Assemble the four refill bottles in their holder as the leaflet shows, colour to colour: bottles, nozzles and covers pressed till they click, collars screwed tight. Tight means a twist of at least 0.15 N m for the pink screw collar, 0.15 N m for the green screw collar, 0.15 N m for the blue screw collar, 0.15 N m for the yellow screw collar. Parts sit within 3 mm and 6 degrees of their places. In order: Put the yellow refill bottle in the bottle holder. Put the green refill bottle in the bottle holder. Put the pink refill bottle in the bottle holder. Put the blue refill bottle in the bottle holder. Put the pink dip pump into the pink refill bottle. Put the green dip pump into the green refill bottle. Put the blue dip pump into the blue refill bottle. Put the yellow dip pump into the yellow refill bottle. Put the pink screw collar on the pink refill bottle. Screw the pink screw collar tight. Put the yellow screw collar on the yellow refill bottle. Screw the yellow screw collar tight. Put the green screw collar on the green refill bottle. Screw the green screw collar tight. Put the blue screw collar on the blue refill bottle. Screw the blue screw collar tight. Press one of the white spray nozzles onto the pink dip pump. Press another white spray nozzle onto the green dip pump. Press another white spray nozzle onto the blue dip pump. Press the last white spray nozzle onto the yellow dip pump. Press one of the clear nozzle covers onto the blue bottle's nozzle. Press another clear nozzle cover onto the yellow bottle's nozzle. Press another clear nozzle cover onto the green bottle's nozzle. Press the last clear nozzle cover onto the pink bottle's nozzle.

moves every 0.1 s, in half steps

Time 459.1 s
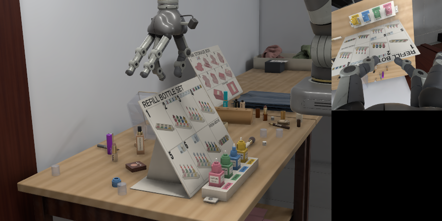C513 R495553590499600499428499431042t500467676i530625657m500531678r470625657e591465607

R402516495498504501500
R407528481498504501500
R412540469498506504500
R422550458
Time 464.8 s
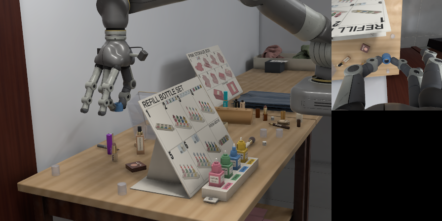C513 R461570579497600496447495415020t500476675i530596675m500520677r470599675e559493604

R570426522502456499500r500498501
R579436523502452499500
R584446524502450499500
R590456522502448499500
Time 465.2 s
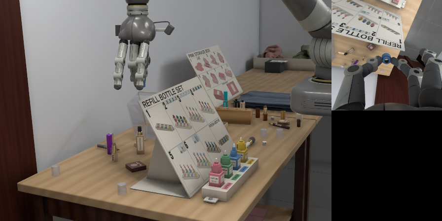C513 R478556584498600495481495402020t500476675i530595676m500520677r470597676e575474611

R596464519502446499500
R599472517502444499500
R602480514500444497500
R601492513500444497500
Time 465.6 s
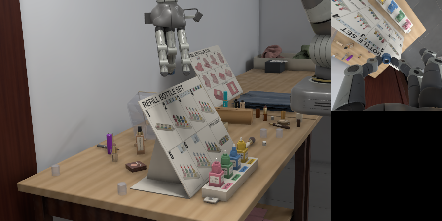C513 R500549587499600495524495403020t500476675i530595676m500520677r470597676e593461619

R603500509502442499500
R605508505502442499500
R602518501502442499500
R598532500503440497500
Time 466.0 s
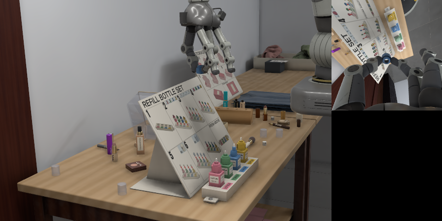C513 R523550589501600496564496423020t500476675i530595676m500520677r470597676e610453627

R594544498503440497500
R583560494500442497500
R567572494499446498500
R540588495500460500500
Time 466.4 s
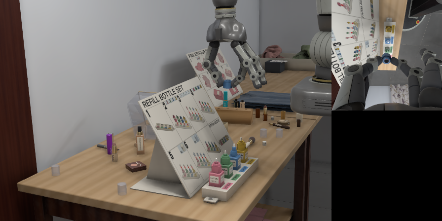C513 R541563588503600497591496458020t500476675i530595676m500520677r470597676e618452631

R519598498502474499500
R507602499500488497500
R500600500e451516465
R500592500498500501500
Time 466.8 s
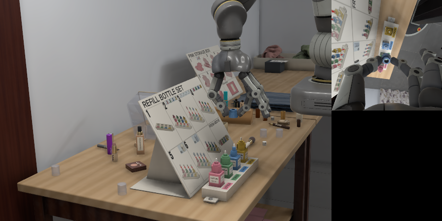C513 R544586588504600499595495470020t500476675i530595676m500520677r470597676e608454624

R500582500
R500566500
R500548500
R500526500
